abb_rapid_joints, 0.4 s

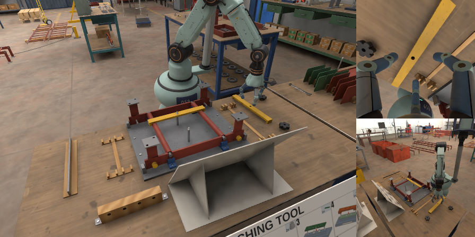R joints -34 23 113 -4 37 123, 355 261 78, -1 3 -100, 8 -100 -3, 84, tips 0 -50 147, 43 25 146, -43 25 147. Torso joints 279. Base. Camera 1143 -460 676, -76 28 -58, 37 93 -4
MoveAbsJ [-34.4,23.3,113.1,-4.4,36.7,123.1], vmax, fine, tool0;
g_MoveTo 83.7;
Set_thumb [0.0,-49.9,146.6];
Set_index [43.3,24.7,146.5];
Set_middle [-43.0,25.1,146.9];
Set_torso [278.7];
Set_base [0.0,0.0,0.0];

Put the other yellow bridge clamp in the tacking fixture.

MoveAbsJ [-34.2,25.3,113.5,-4.8,34.2,124.6], vmax, fine, tool0;
g_MoveTo 84.1;
Set_thumb [0.0,-50.1,146.7];
Set_index [43.4,25.0,147.1];
Set_middle [-43.3,25.3,147.0];
